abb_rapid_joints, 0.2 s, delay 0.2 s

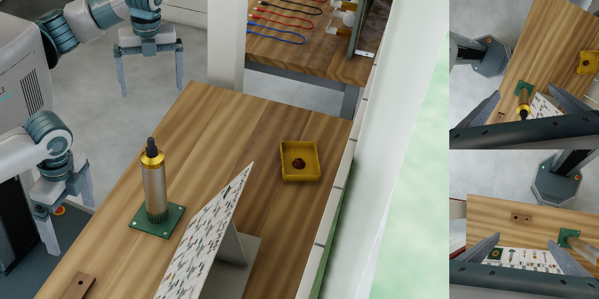R joints 119 51 -97 116 -67 96 -121, 502 -262 269, 0 0 -100, -12 99 0, 128. L joints 117 35 -79 115 -59 103 -146, 455 138 350, 1 -1 -100, 78 62 0, 128. Torso joints 586. Base. Camera 1119 -796 1221, -32 65 -69, 89 46 2
T_ROB_R: MoveAbsJ [119.1,50.9,-97.2,116.0,-67.1,95.8,-121.4], vmax, fine, tool0;
T_ROB_R: g_MoveTo 127.6;
T_ROB_L: MoveAbsJ [117.4,35.3,-79.3,114.8,-58.6,102.7,-146.3], vmax, fine, tool0;
T_ROB_L: g_MoveTo 127.7;
Set_torso [586.0];
Set_base [0.0,0.0,0.0];

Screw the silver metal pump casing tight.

T_ROB_R: MoveAbsJ [119.0,50.9,-97.2,116.0,-67.2,95.8,-121.5], vmax, fine, tool0;
T_ROB_R: g_MoveTo 128.0;
T_ROB_L: MoveAbsJ [117.8,40.3,-78.4,118.7,-56.4,104.1,-145.9], vmax, fine, tool0;
Set_base [0.2,-0.1,0.0];
